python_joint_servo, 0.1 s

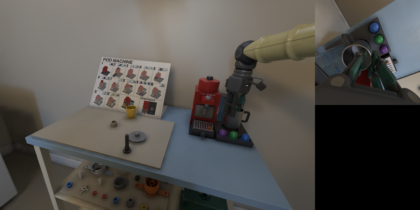R joints 112 46 57 74 -70 -79 -22, 886 -438 111, 0 0 -100, -69 73 0, 15. Torso joints 549. Camera 279 -238 341, 91 18 -38, 22 -97 7
arm.servo_j([1.962, 0.806, 0.989, 1.288, -1.229, -1.373, -0.385])
arm.gripper.move(0.015)
torso.move(0.549)

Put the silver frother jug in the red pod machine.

arm.servo_j([1.959, 0.803, 0.986, 1.286, -1.227, -1.368, -0.368])
arm.gripper.move(0.007)
